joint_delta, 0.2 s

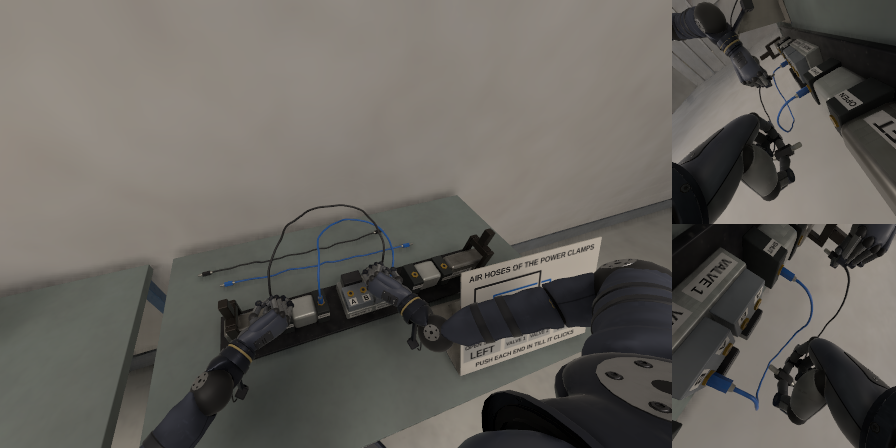R joints 46 62 -108 115 -68 -62 46, 482 -249 176, 93 -35 -14, 36 93 4, 2, tips 18 34 106, 19 58 108, 7 45 62, -10 43 56, -22 42 51. L joints -5 31 -40 112 -41 -3 -22, 467 47 174, 99 -9 -13, 8 99 -6, 2, tips 18 -34 106, 18 -57 108, 7 -45 63, -10 -42 56, -22 -42 51. Torso joints 881. Base. Camera 129 -22 745, 68 -19 -71, -27 -96 0

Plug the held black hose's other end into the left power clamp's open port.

R487480506485508475496498t502515493i503484489m500500501r500500500l501499501 L503465496479489487491498t502484492i504516490m500500500r500500501l500500500 B500500500
